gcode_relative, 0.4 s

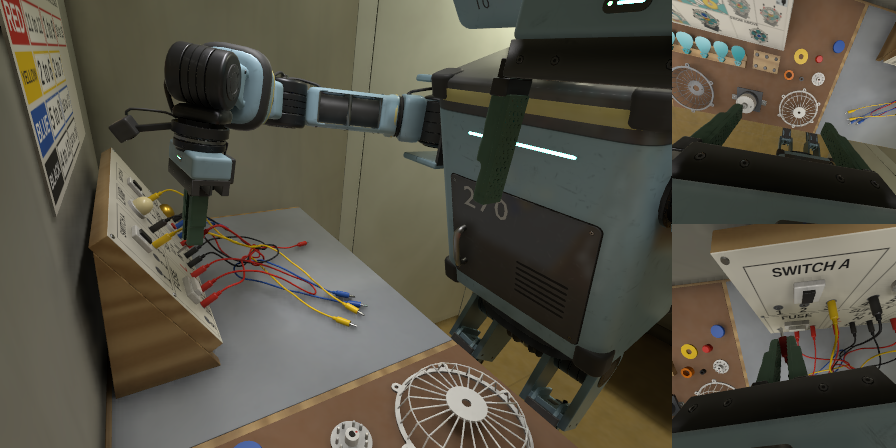R 566 -163 212, 16 2 -99, 13 -99 0, 10. L 398 220 369, 0 0 -100, 0 -100 0, 110. Base. Camera 621 319 441, -47 -79 -41, -87 48 7

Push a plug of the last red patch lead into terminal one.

T1 G91 G1 X10.8 Y2.9 Z-13.0 A-0.4 B1.1 C-6.0 S0.3
